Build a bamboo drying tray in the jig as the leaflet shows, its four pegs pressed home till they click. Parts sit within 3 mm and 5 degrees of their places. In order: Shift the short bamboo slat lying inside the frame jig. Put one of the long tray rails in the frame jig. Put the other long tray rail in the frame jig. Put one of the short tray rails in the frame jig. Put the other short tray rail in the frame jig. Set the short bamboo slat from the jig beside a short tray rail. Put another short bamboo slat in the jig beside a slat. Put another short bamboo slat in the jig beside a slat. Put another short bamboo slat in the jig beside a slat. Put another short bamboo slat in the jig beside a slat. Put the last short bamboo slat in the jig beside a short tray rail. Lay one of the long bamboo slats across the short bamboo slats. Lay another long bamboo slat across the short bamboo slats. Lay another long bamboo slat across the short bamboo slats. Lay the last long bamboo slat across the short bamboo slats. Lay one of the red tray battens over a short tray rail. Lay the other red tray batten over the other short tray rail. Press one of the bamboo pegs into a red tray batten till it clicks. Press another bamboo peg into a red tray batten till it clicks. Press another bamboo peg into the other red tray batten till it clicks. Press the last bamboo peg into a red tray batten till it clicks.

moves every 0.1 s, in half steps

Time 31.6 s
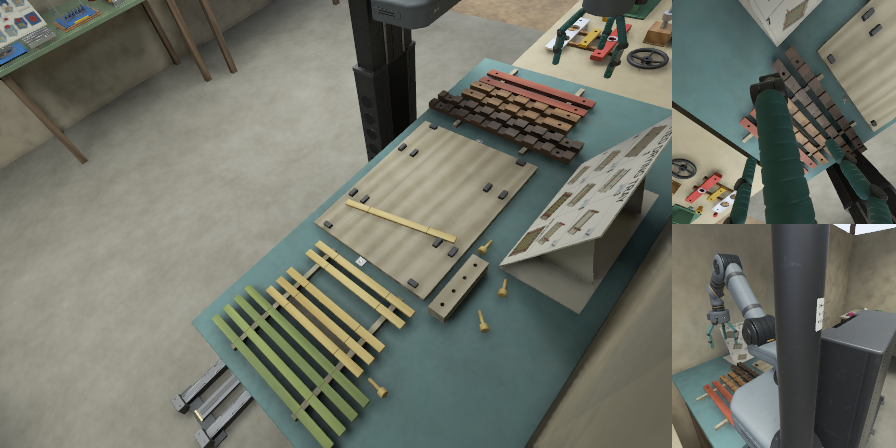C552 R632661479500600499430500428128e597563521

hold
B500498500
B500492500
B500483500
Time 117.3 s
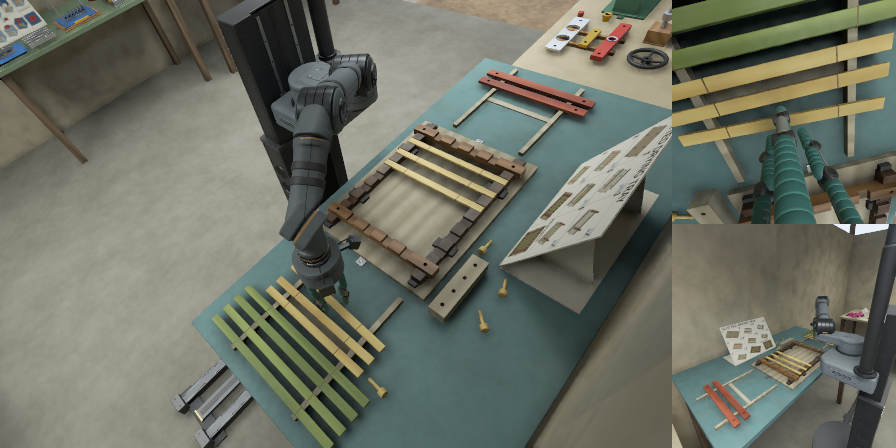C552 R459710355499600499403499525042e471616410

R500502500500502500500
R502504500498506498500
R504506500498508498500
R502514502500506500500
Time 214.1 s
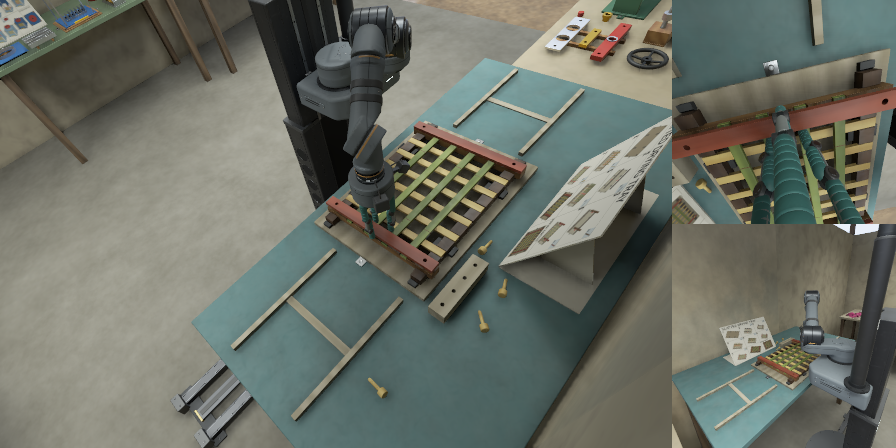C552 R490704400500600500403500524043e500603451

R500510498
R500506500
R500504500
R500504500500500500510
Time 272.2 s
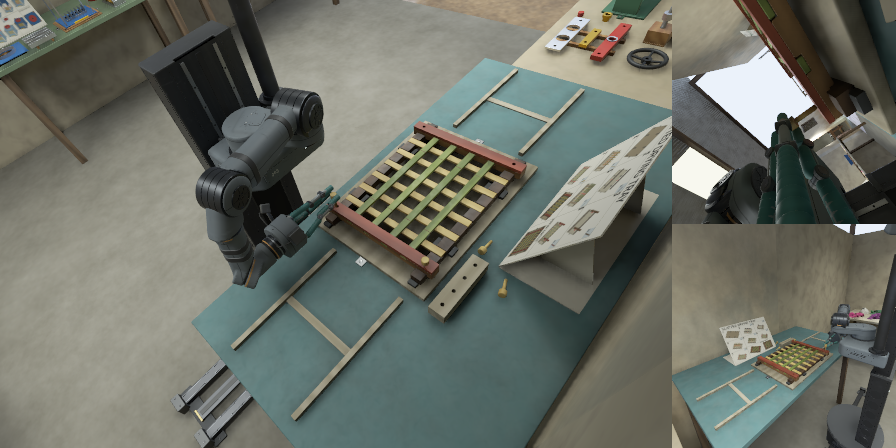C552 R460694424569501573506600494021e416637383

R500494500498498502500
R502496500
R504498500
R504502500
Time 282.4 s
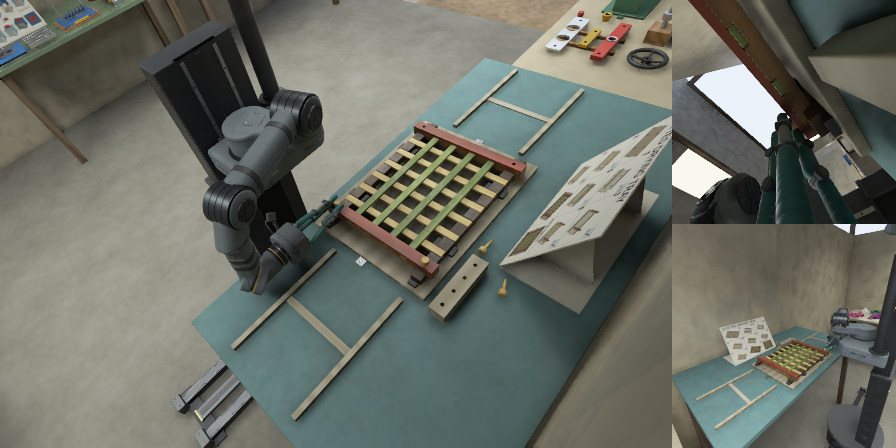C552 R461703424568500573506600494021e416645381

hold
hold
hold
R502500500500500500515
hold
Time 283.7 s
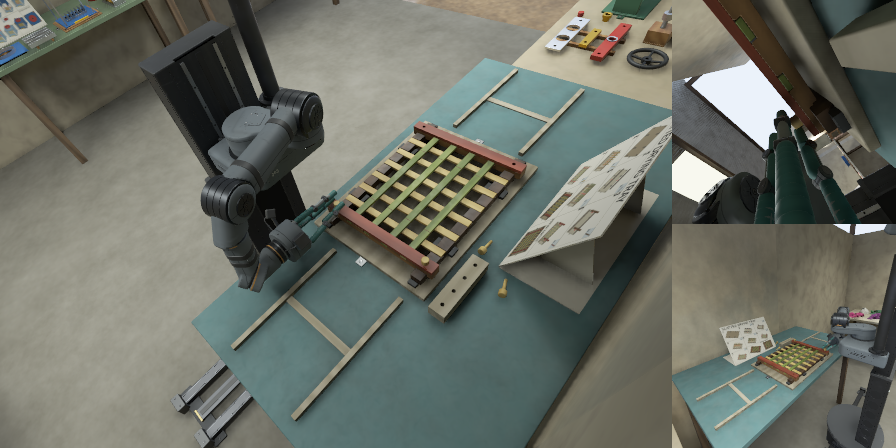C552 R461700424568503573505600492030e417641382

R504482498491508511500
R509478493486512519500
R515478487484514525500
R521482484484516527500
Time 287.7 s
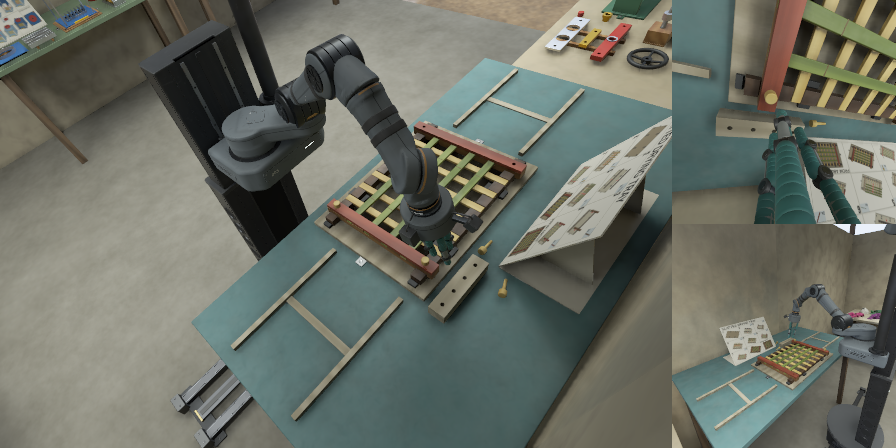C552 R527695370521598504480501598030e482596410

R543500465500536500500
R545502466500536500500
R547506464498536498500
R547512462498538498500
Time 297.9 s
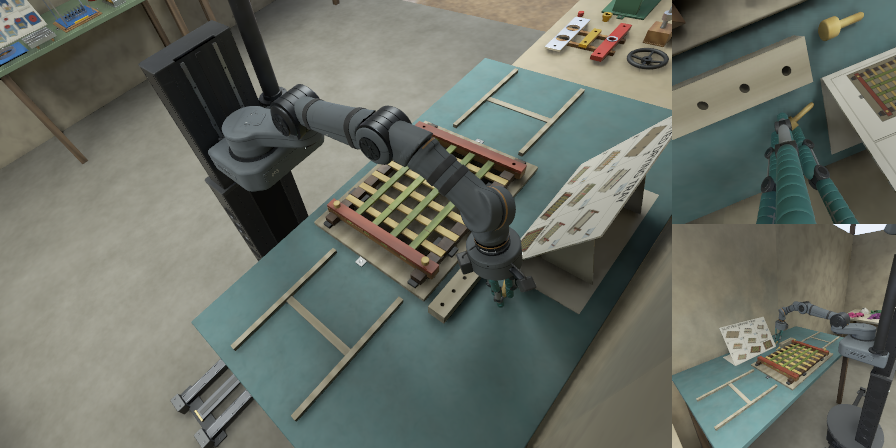C552 R556713351520597490536502593021e500627398

R500458500496476502500
R500450502496470504500
R500446504494466503500
R502446506492464503500
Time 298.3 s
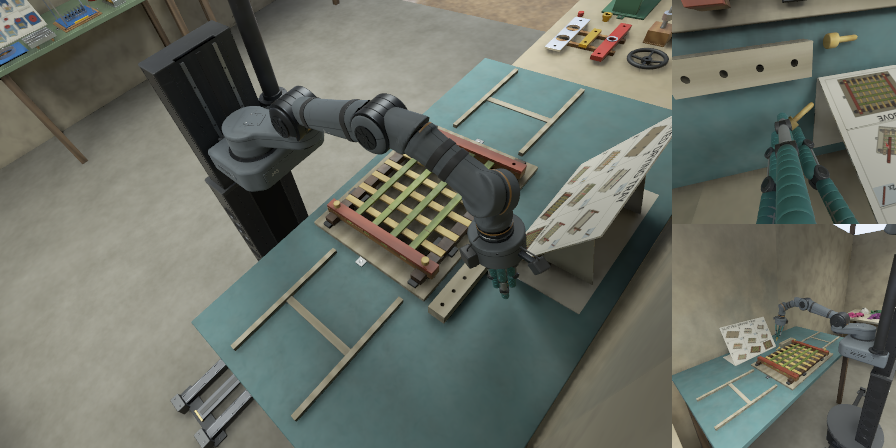C552 R556704351521597490517507598021e499620398

R505450512492464503500
R507454519490464501500
R508462525488466501500e497464534
R510466531488466501500e499468538
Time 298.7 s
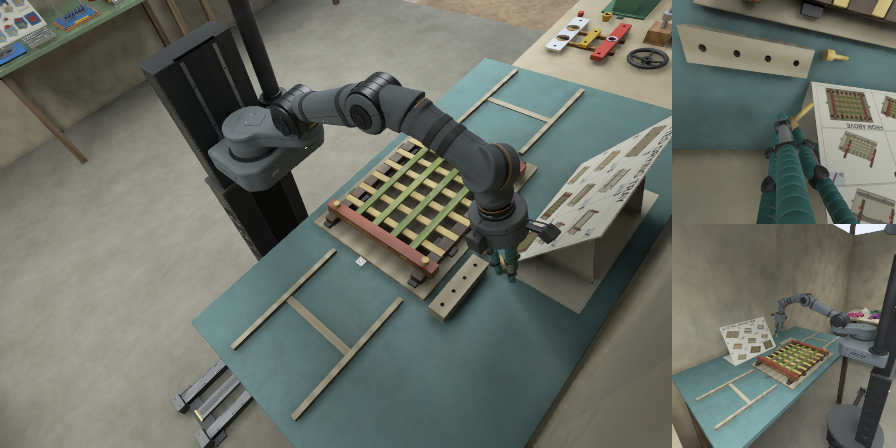C552 R558693356523596487486516598021e498612403

R513474535488466501500
R513484537486466499500
R513490539486466497500
R513492541486466497500
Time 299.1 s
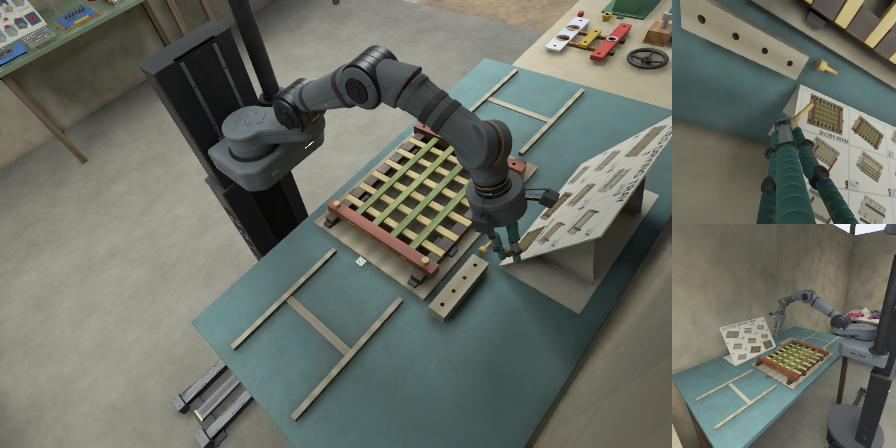C552 R561689364528594484461527588021e497604412

R513496541486466497500
R515498539488466495500
R515500537489466493500
R513500537487468491500
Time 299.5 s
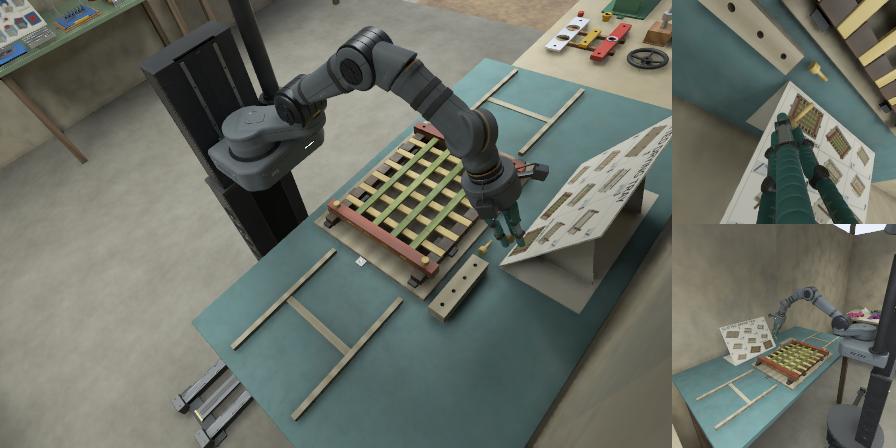C552 R564689373537591483441537572021e495599420

R513498539487468491500
R515498541489466491500
R515500539489466489500
R515500537489466487500
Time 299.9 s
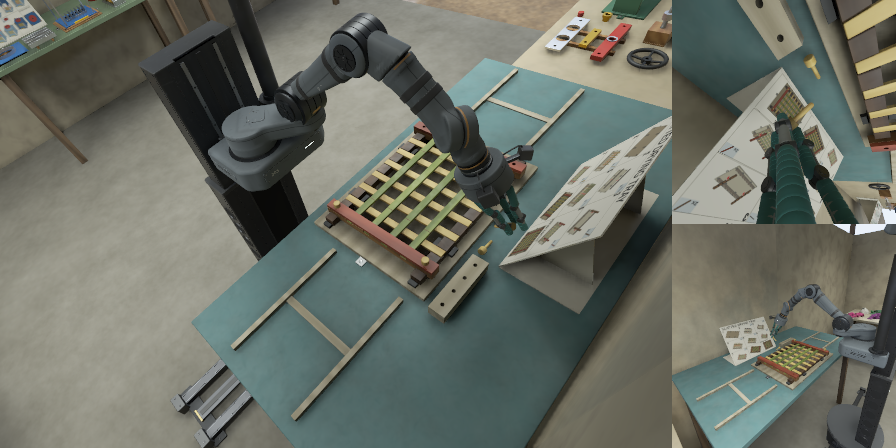C552 R567689382548586485429549551021e493595425

R513498539491466485500
R513498539491466485500
R515498539491466485500
R517498540491466483500
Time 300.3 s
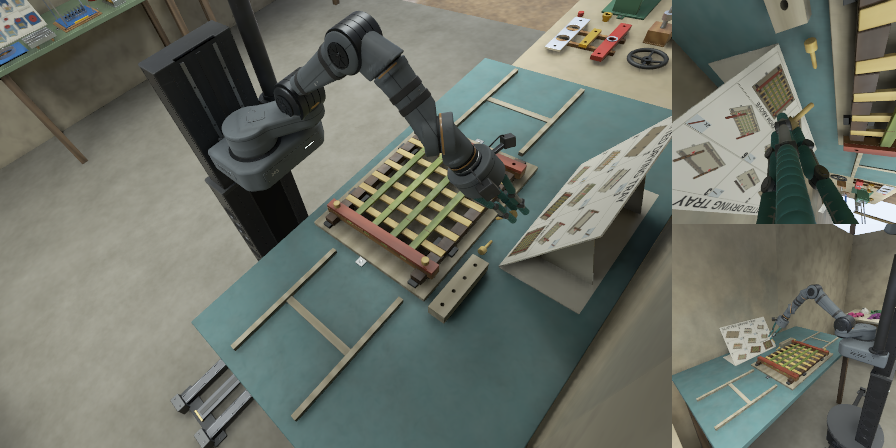C552 R570688390560579493425560528021e491595428

R517496538491468483500
R515496539493468481500
R515498539495466482500
R513498539495466482500e495532494
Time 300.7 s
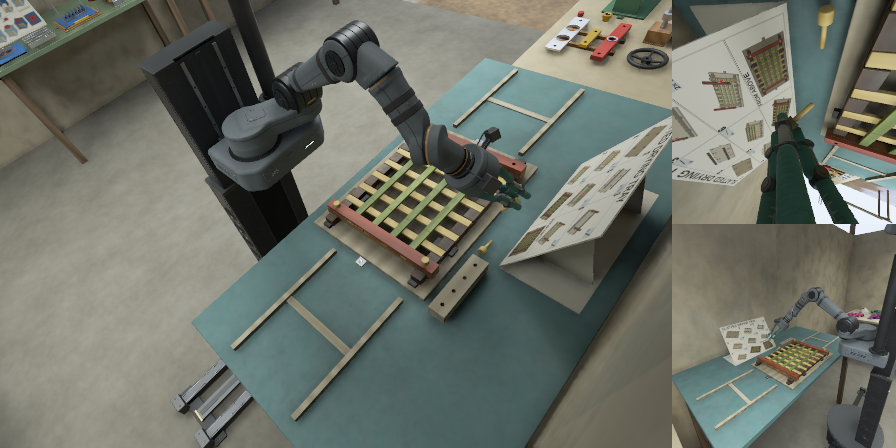C552 R573688399571571505429570507021e489600429

R513498539497468482500e497534492
R513498541498468480500
R513498541500468480500
R513498541502468480500
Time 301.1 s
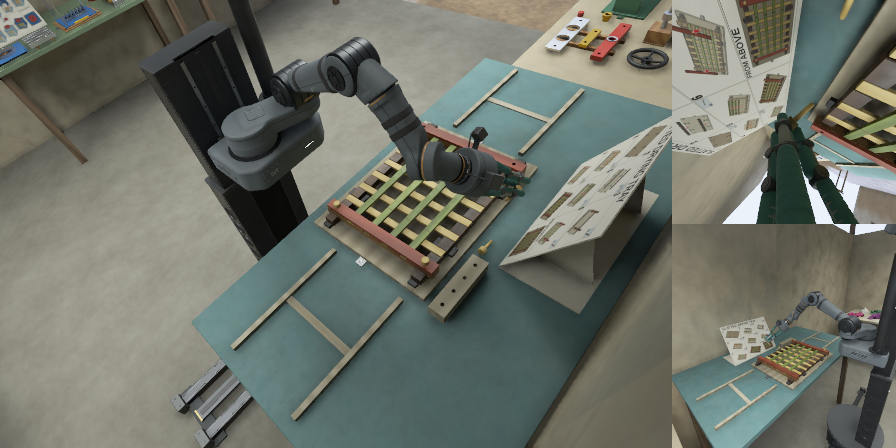C552 R576687408577560523441580489021e488606427

R513498541504468480500
R513498543504468480500
R512498545506468480500
R512498545508468481500
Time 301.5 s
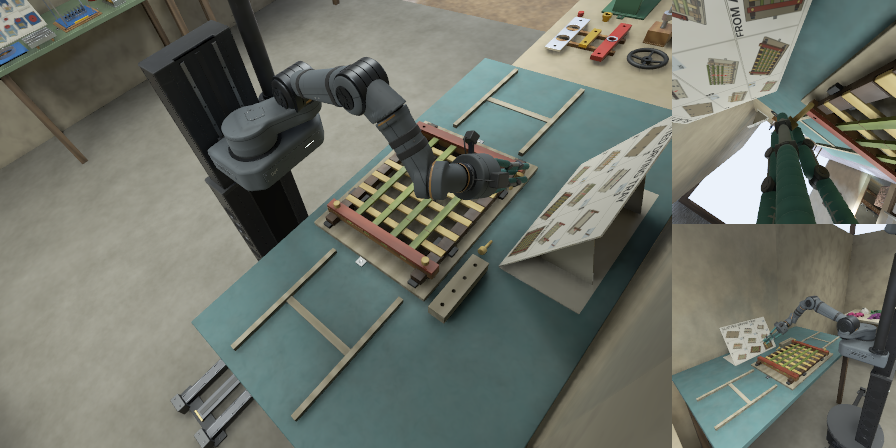C552 R579687418576548544457588479021e491614422

R512498545508468481500
R512498545510468481500
R512498547512468481500
R512498547512470481500
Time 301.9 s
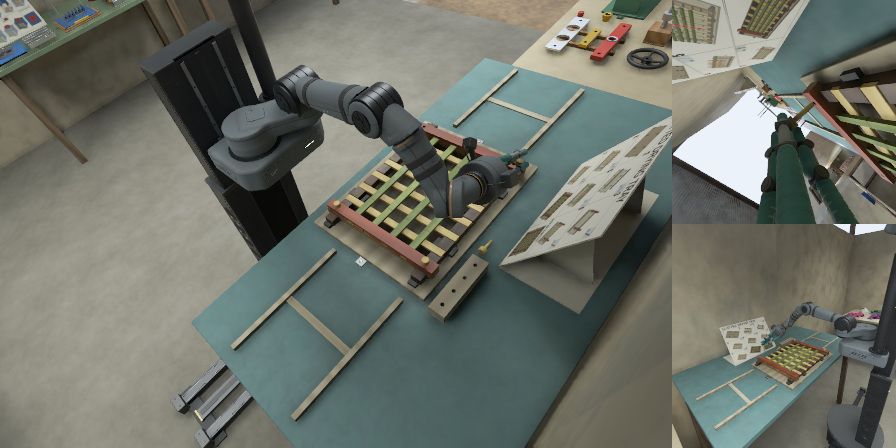C552 R582686429569533565476594477021e497625416

R512500549511470483500
R512502551513470483500
R512506545513474485500
R511512539513478489500
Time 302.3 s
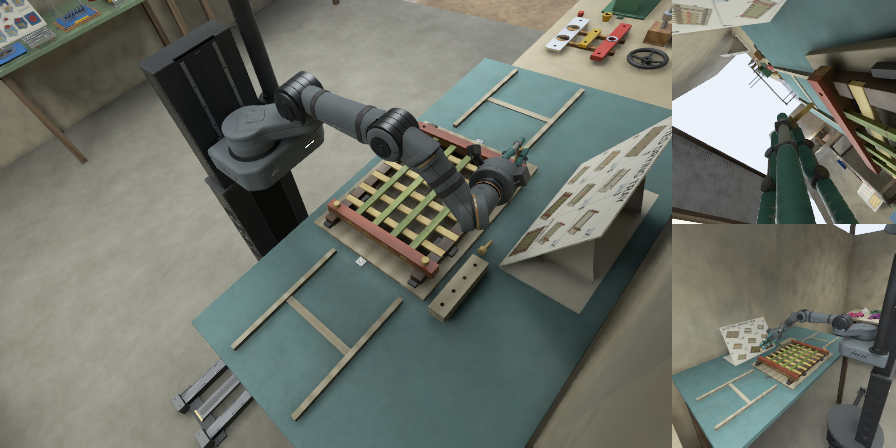C552 R584687439555519581491598483021e505640412

R506516529509486493500
R503516516504494496500
R501510508
hold
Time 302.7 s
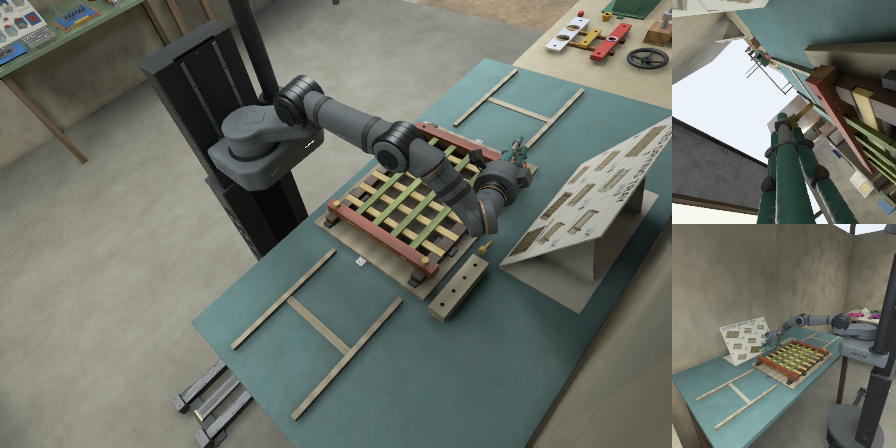C552 R585690443551515584494599486021e507648411

hold
hold
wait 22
R500504498
R500508496502500498500
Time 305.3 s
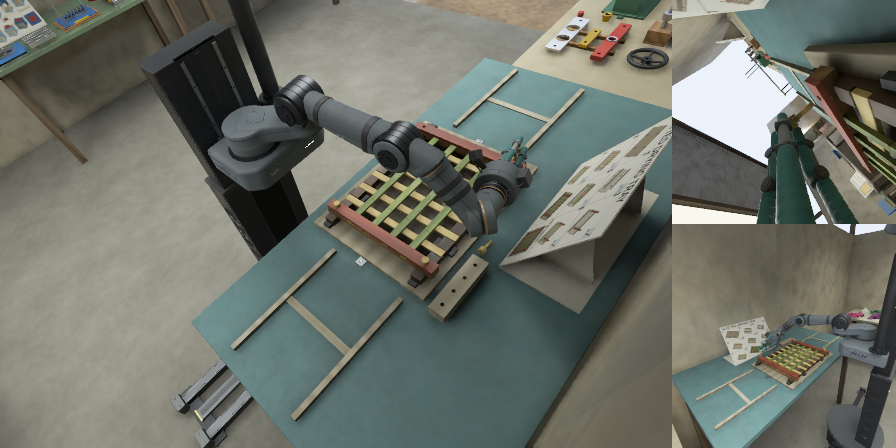C552 R585690443552516584494599485021e507648411

R500510496
R500510498
R500506502
R500506502
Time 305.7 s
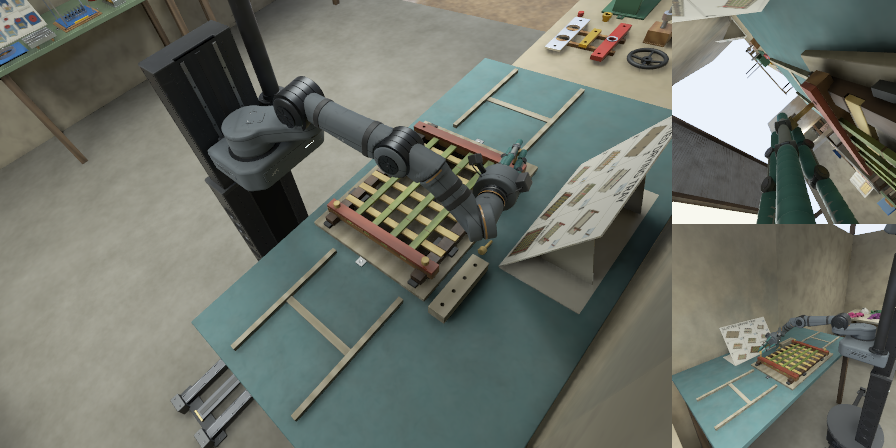C552 R585692442552514584495599486021e507651410

R500506500
R500506498
R500506498
R500506500
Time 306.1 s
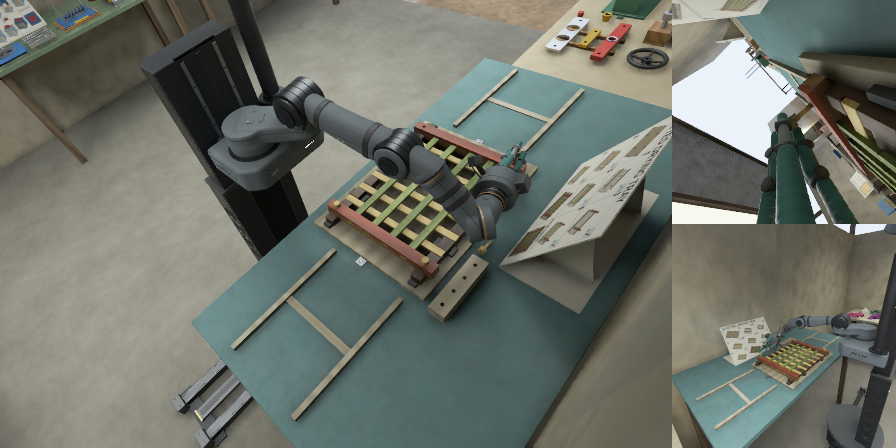C552 R585694442552514584495599486021e507652410

hold
R500504500
hold
hold
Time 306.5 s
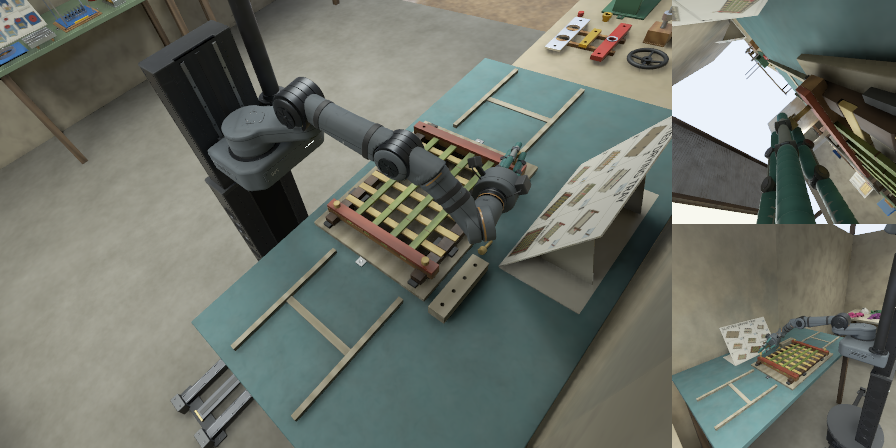C552 R585695442552514584495599486021e507653410

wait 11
R500502502
hold
R500504500
R500506500
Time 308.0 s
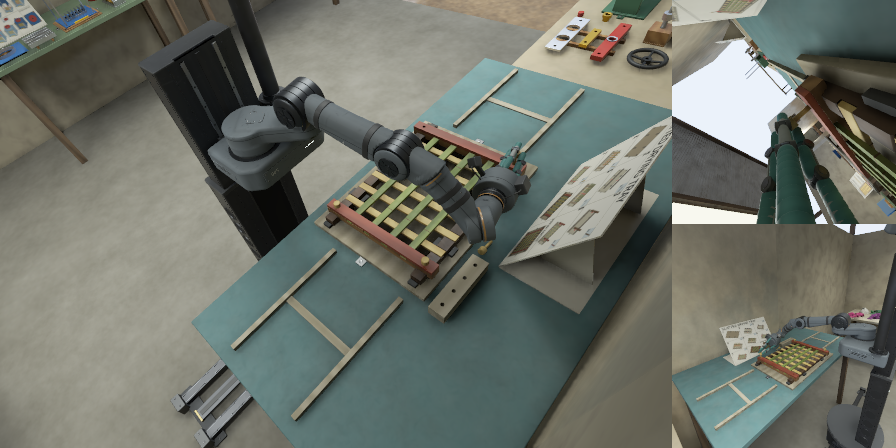C552 R585695442552514584495599486021e507653410

R500508500
R500510498
R500510498
R500512498
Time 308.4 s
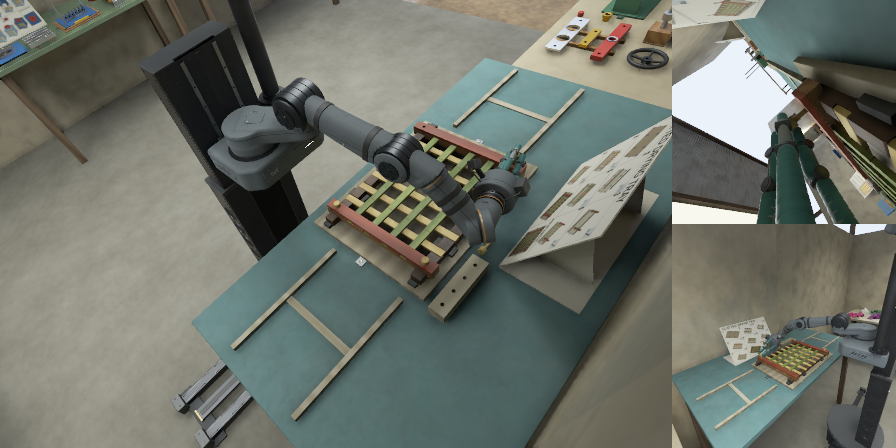C552 R585697442552514584495599487021e507655410

R500516500
R500518500
R500516500
R500516500
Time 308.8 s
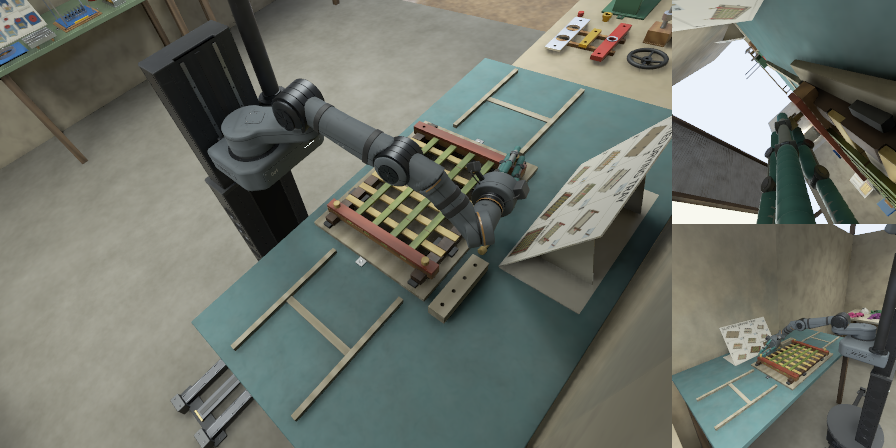C552 R585699442552513584496599487021e507657409

R500520500
R500524500
R502528500
R502528500
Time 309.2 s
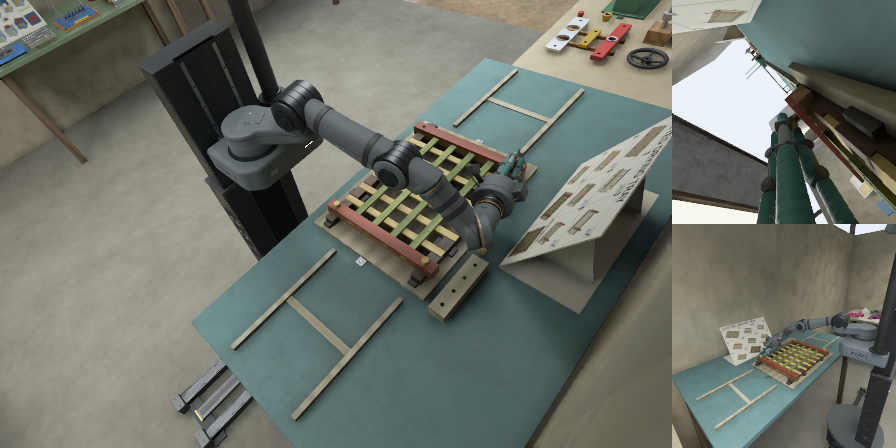C552 R585701442552513585496599488021e506660409

R500524500
R500522500
hold
hold
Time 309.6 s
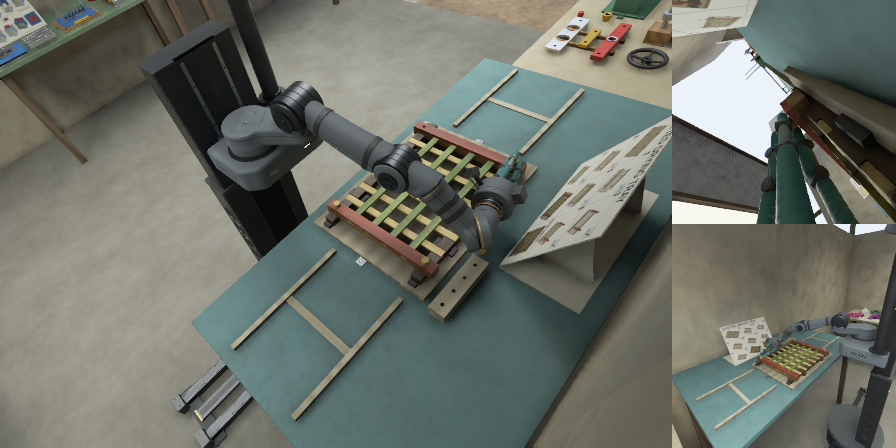C552 R585702442552513584496599488021e506662409

hold
hold
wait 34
R500508500496500504515
R500502500
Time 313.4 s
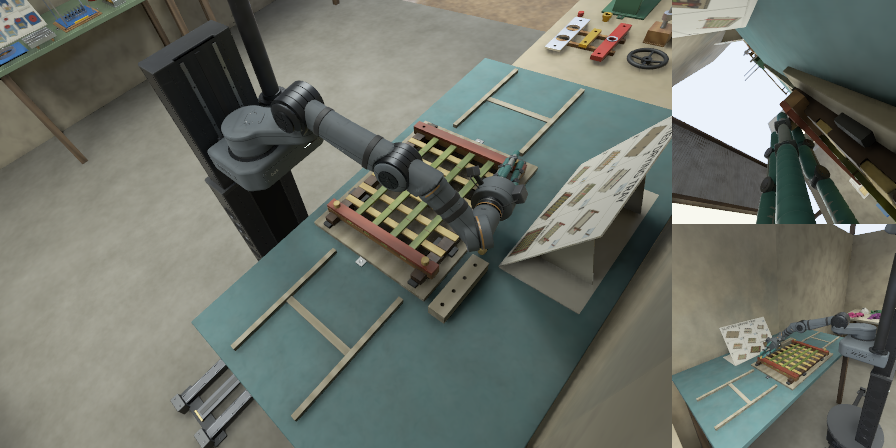C552 R585703442552514584495599487023e506661409

R500488500498500502500
R500478498498500500503
R500480494496504504500
R497486490493510507500
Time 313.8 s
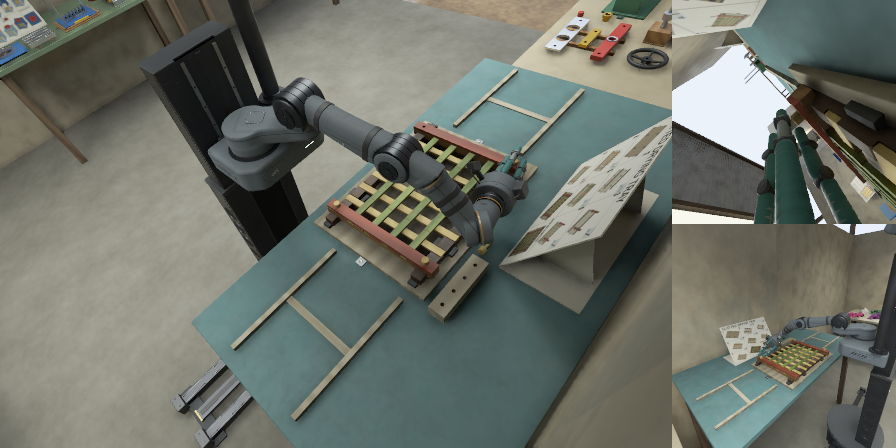C552 R585699441554517582492598484030e507655410

R491492483489514511500
R486496475485518517500e482424521
R484498471482522521500
R486500471484524523500
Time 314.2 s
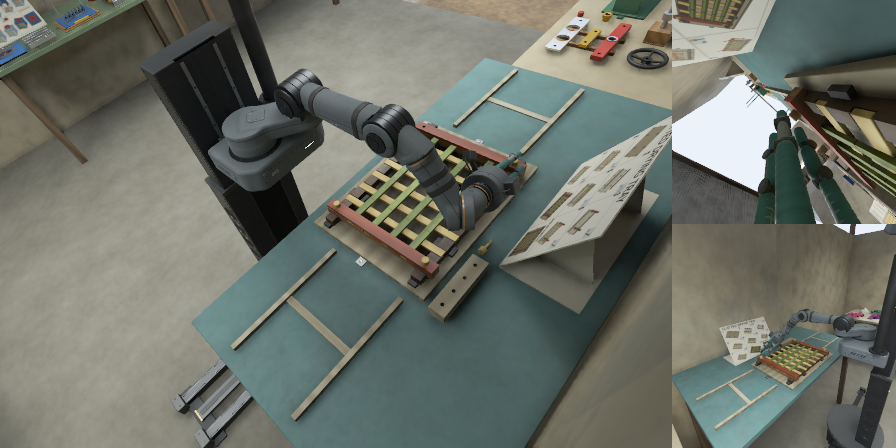C552 R582698436562531572479595477030e503638414

R486500471486522523500
R486502469486522523500
R486504469486524525500
R486504473488524525500
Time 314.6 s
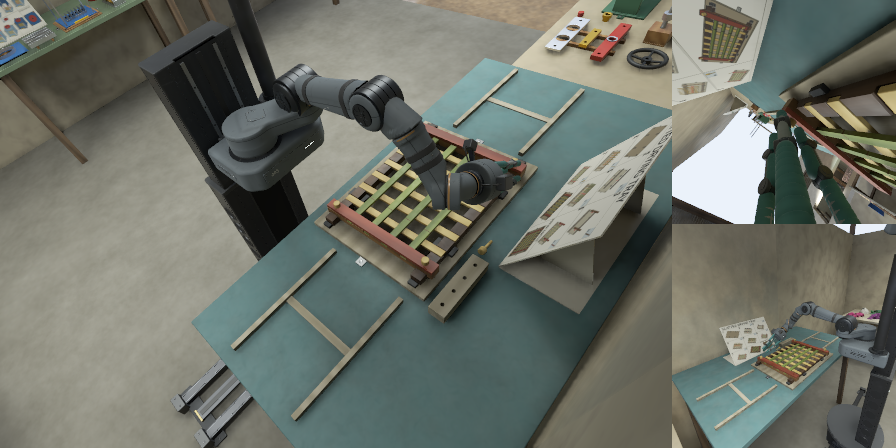C552 R579698429567551554456586474030e498624420

R486504473490524525500
R486504471492524525500
R486502473494524526500
R484502475494524526500
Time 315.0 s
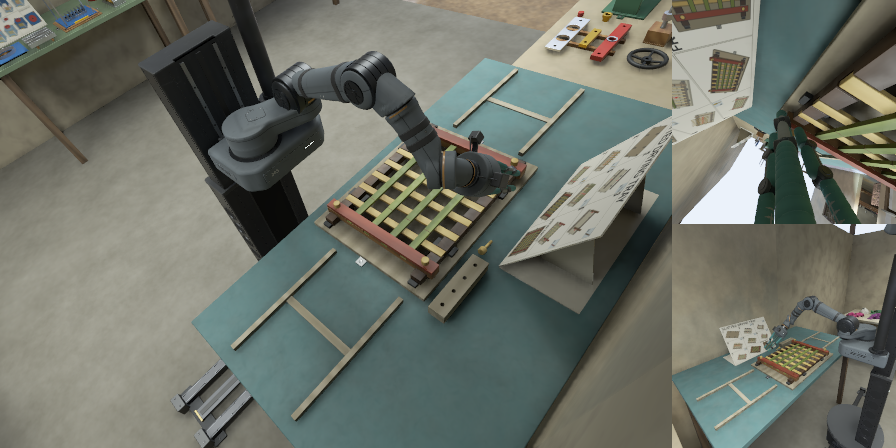C552 R576699423565564540438576479030e495614425

R484504475496526526500
R486504475498526526500
R486502473500526526500
R484502473500526526500
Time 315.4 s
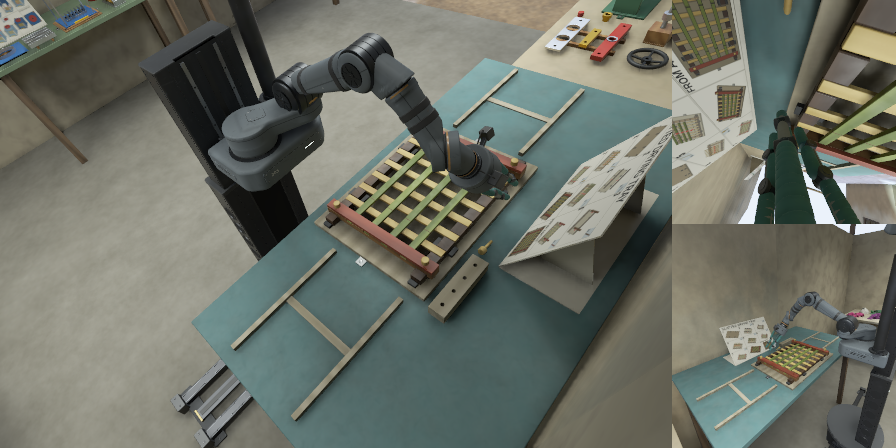C552 R572699416557578525420560494030e495606429

R484502475502526526500
R484502477504526524500
R486502475504526524500
R484502475506528525500
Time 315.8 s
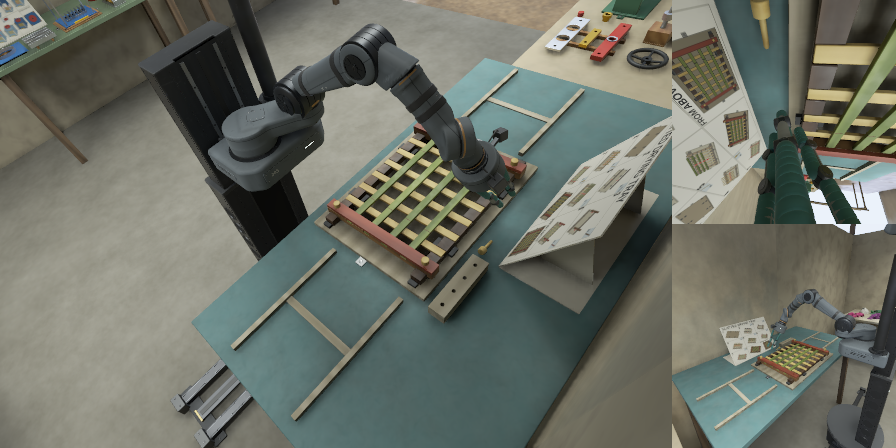C552 R569700412547586518412546510030e497602429

R484502475508528523500
R484502475508528521500
R484500475510528521500
R484500475512528521500
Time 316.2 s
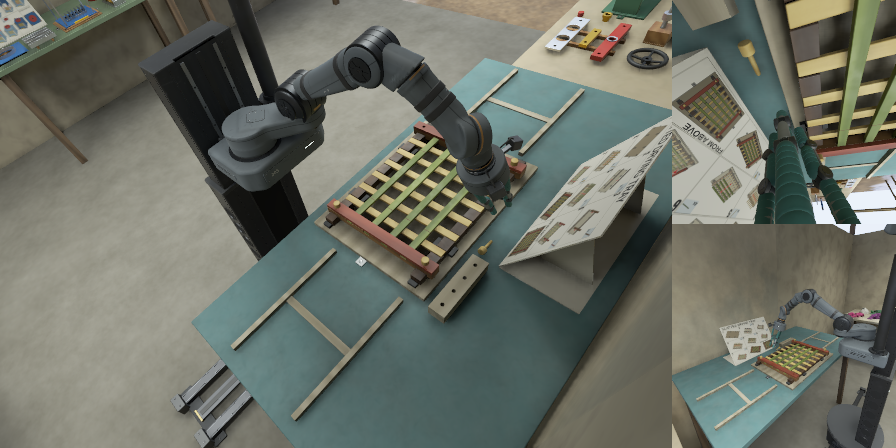C552 R565700405534593515410528535030e499602426

R484502475512530519500
R484502475513530517500
R484500477513528515500
R484500475515528515500
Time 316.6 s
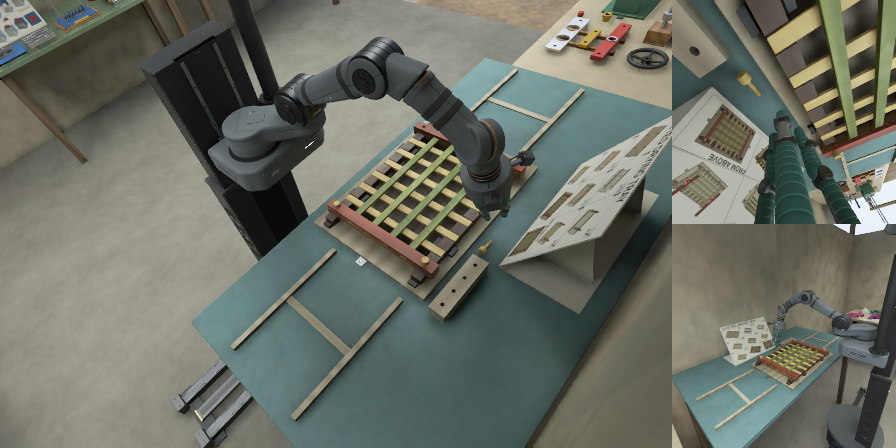C552 R562700400526595518418512556030e500605420

R484502475515530513500
R486502473515530511500
R486502473517530511500
R484504473517530509500
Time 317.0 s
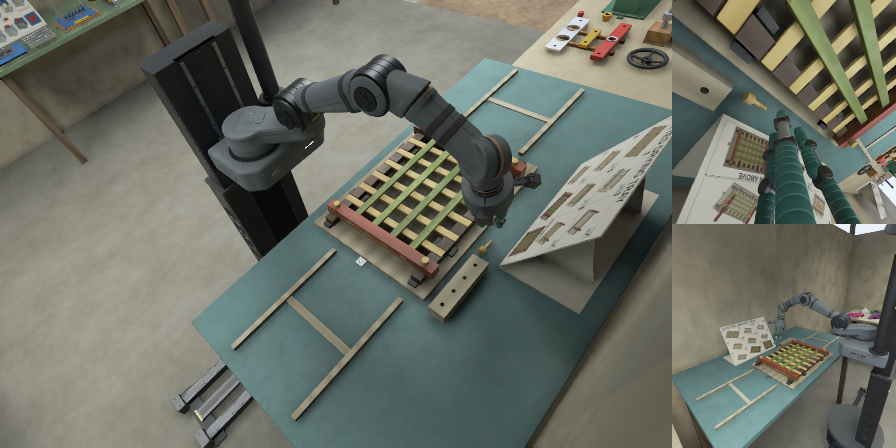C552 R559700394522595523431498572030e500609412

R484506471515530507500
R484508471516532505500
R482514470514532505500
R484520471514532503500e486522473
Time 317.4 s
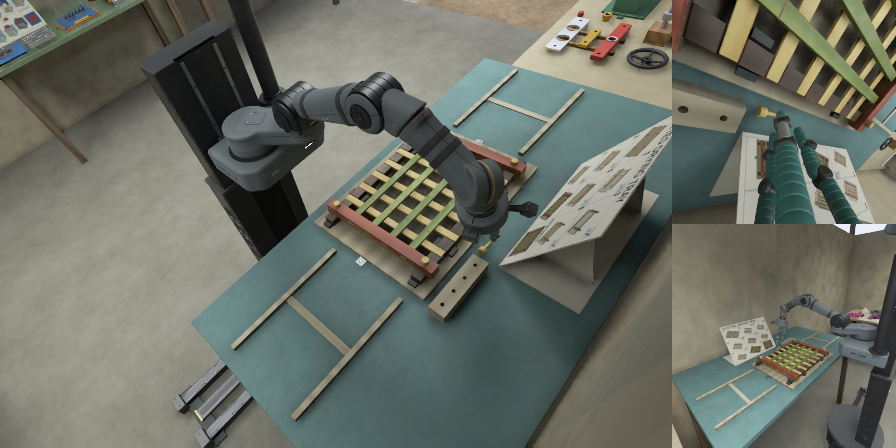C552 R555703388523593529451486586030e498613404

R488526477512530501500e488524481
R491532483508528501500
R495530490504520500500
R497526494502510500500
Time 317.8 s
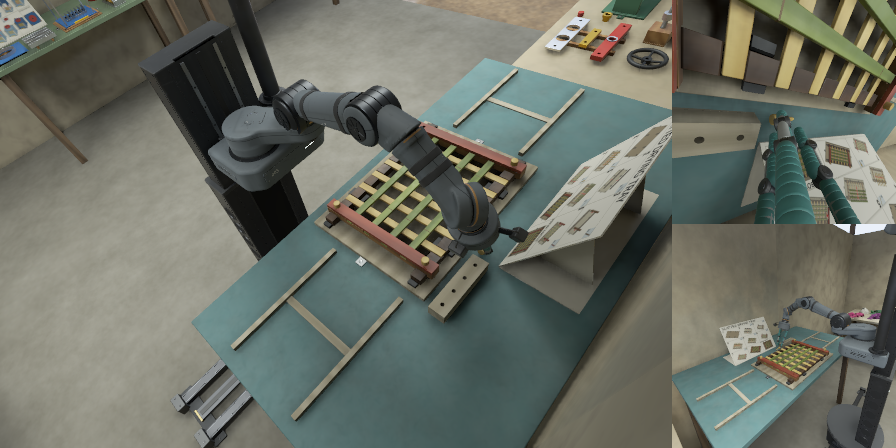C552 R553709383529591530469479593030e496617401

R500516498
hold
hold
hold
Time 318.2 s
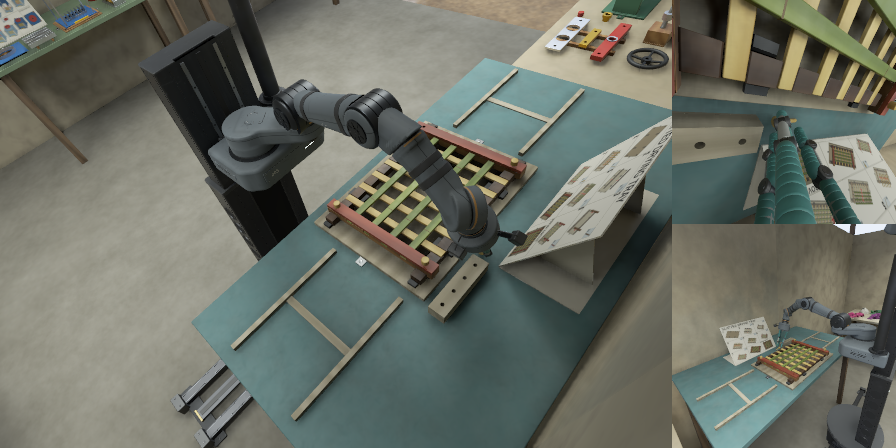C552 R553711383529591530471478593030e496618400

R500502502496502500500
R500506502494504500500
R503512506
R505518506
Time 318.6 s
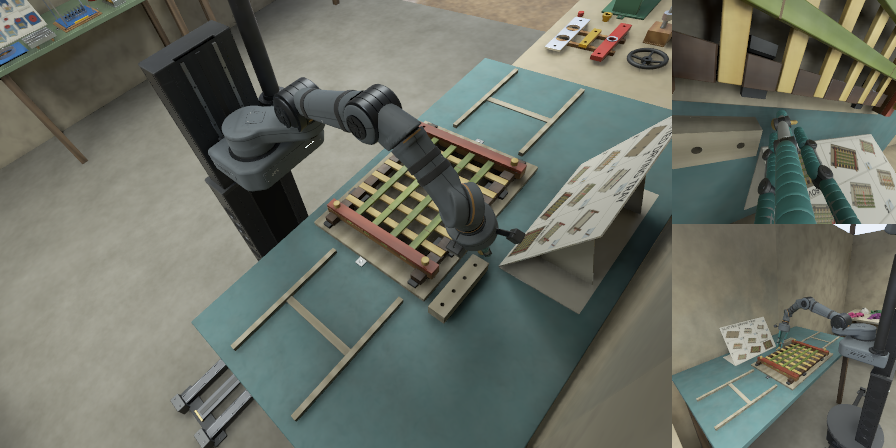C552 R553712384530591527472481594030e496618403

R506518504500500502500
R506514504
R502508502
hold
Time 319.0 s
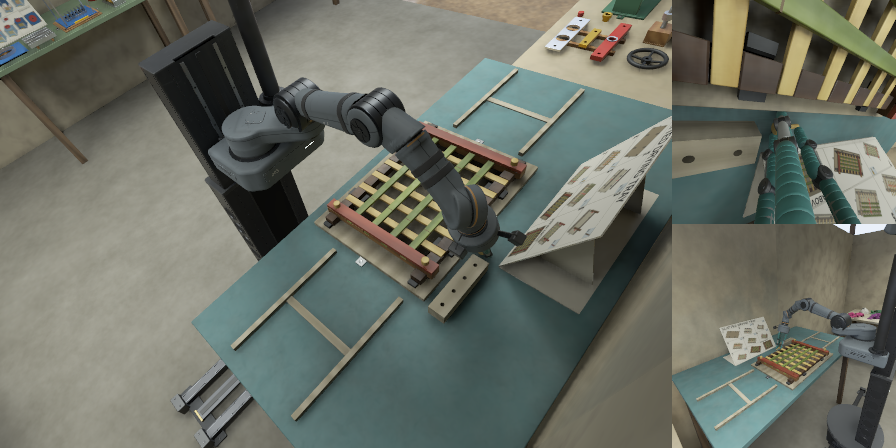C552 R554715385529592527472481594030e497620403

hold
hold
R500500500500500500480
hold
hold
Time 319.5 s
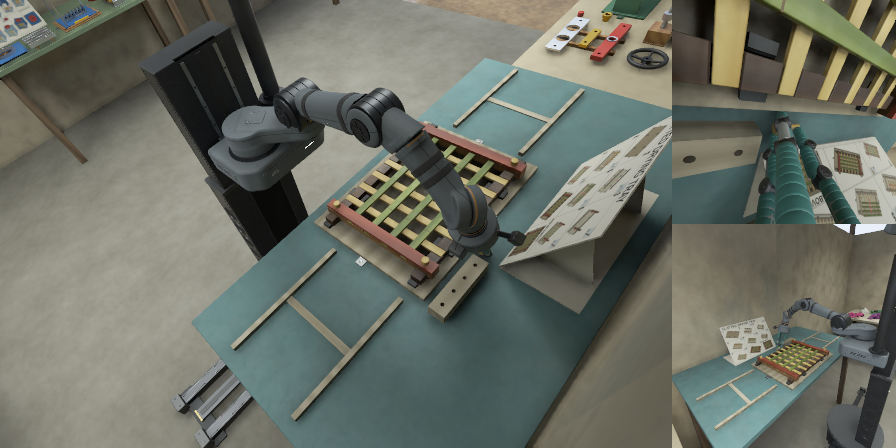C552 R554715385529592527472481594025e497620403

hold
hold
hold
hold
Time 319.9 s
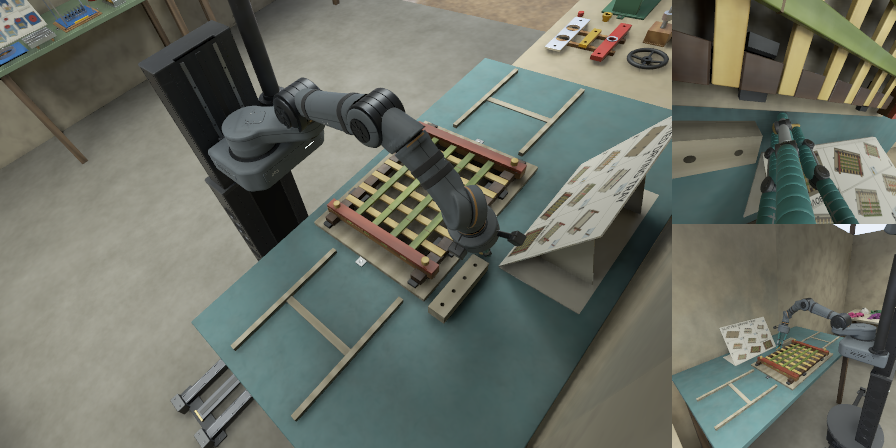C552 R554715385529592527472481594022e497620403

hold
R500498500
R500486500
R500472500
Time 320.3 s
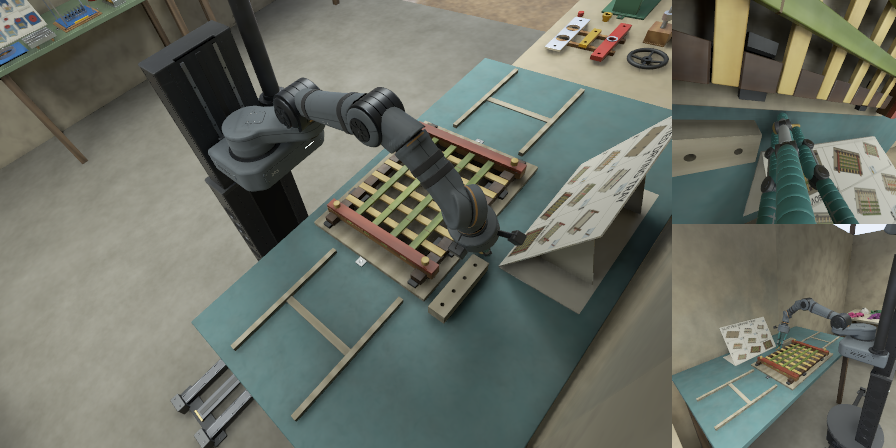C552 R554715385529592527472481594021e497619403

R498464500500498500500
R494462496500494500500
R475454482502490500500
R455448464502486500500
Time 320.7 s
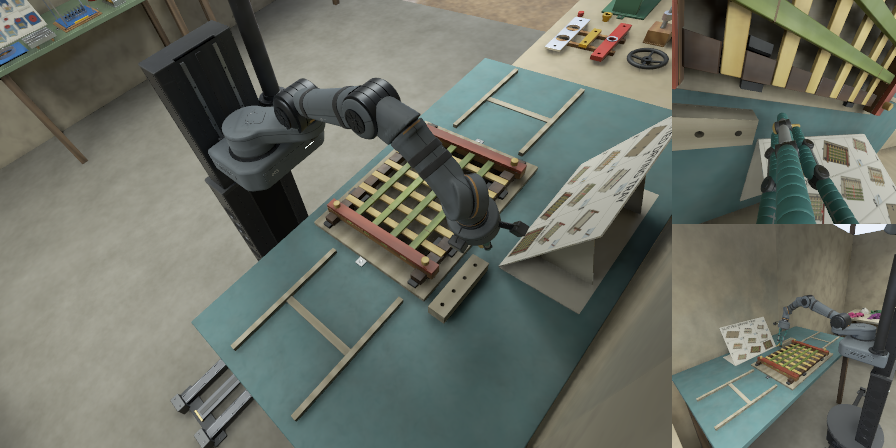C552 R552705383528592528469481593021e495614402

R436462449502482500500
R423480440502478500500
R419494435504476500500
R417498435504476500500
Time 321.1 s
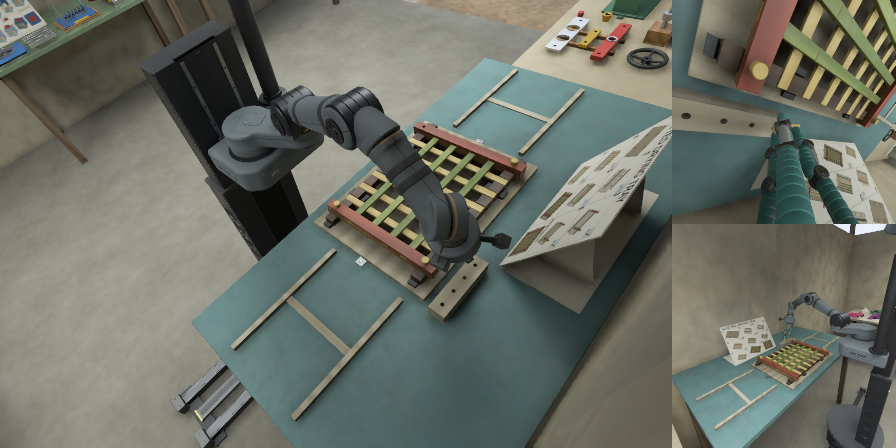C552 R538699372524592532456481588021e487611391

R417500435502476500500
R417500437500476500500
R419504437502478500500
R425510440502478500500
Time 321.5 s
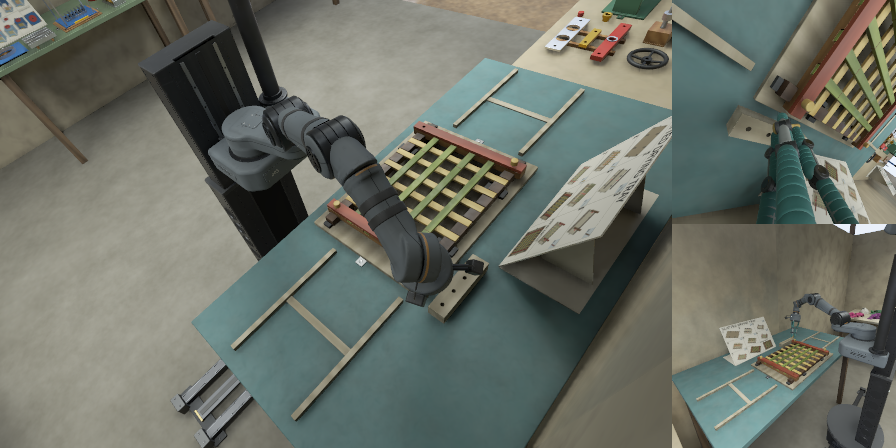C552 R517700356517591537439480577021e477615377

R436522449502482500500
R447534460500486500500
R464542473500488500500
R477546482500490500500
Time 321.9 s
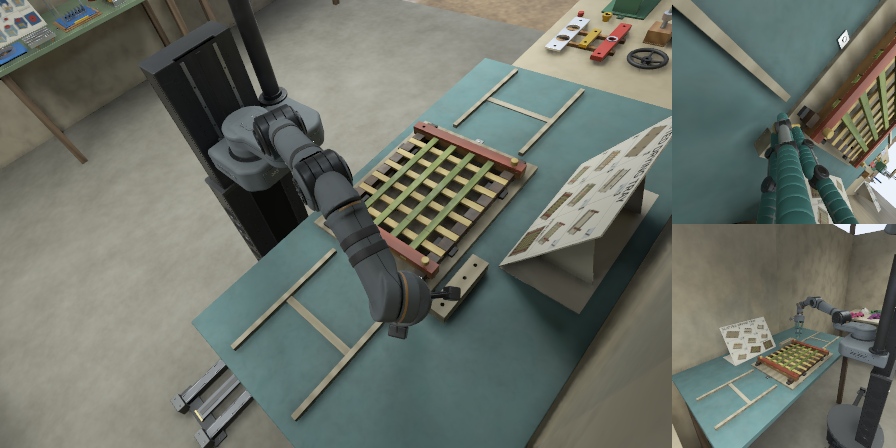C552 R506705347512591540431479569021e471623367

R489544489
R497534494498498500500
R500518498498498500500
hold
